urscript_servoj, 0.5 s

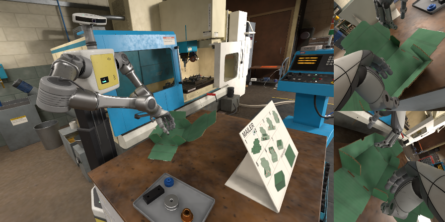R joints 57 63 -83 118 62 -28 -25, 587 -156 984, 37 1 -93, -4 100 0, 32, tips 15 27 134, 25 75 135, 6 75 135, -11 75 131. L joints 21 20 -64 125 -3 -98 60, 443 7 950, -4 2 -100, -98 22 4, 54, tips 13 -16 134, 25 -86 135, 6 -86 135, -11 -87 131. Torso joints 874. Base. Camera 867 -887 1404, -33 87 -36, 94 32 -9
servoj([1.0010, 1.0978, -1.4412, 2.0526, 1.0900, -0.4900, -0.4417]) # right
rq_move(177) # right
set_thumb([0.015, 0.027, 0.134]) # right
set_index([0.025, 0.075, 0.135]) # right
set_middle([0.006, 0.075, 0.135]) # right
set_ring([-0.011, 0.075, 0.131]) # right
servoj([0.3735, 0.3432, -1.1132, 2.1884, -0.0477, -1.7055, 1.0446]) # left
rq_move(121) # left
set_thumb([0.013, -0.016, 0.134]) # left
set_index([0.025, -0.086, 0.135]) # left
set_middle([0.006, -0.086, 0.135]) # left
set_ring([-0.011, -0.087, 0.131]) # left
set_torso([0.874])
set_base([0.000, 0.000, 0.0000])

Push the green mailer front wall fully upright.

servoj([0.9105, 1.0106, -1.3586, 2.0170, 0.8190, -0.5146, -0.3398]) # right
set_index([0.025, 0.074, 0.136]) # right
servoj([0.3174, 0.2308, -1.0645, 2.0769, -0.0567, -1.8361, 1.1868]) # left
set_thumb([0.013, -0.015, 0.134]) # left
set_middle([0.006, -0.087, 0.136]) # left
set_base([0.000, 0.000, -0.0002])
